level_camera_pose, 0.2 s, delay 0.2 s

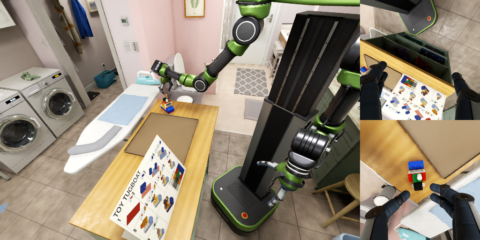R -155 674 1165, -12 99 8, -80 -5 -60, 40, tips 0 -29 146, 12 28 146, -12 28 146. L 299 614 325, -25 92 31, -6 31 -95, 126, tips 0 75 145, 12 -74 147, -12 -74 147. Base. Camera 880, -4 65 76, 100 6 0
R461669541488599508420495440040t500500500i500500500m500500500 L575654331475592531494531405126t500500500i500500500m500500500 B500500500

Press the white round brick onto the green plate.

R461668541487599508420495440040
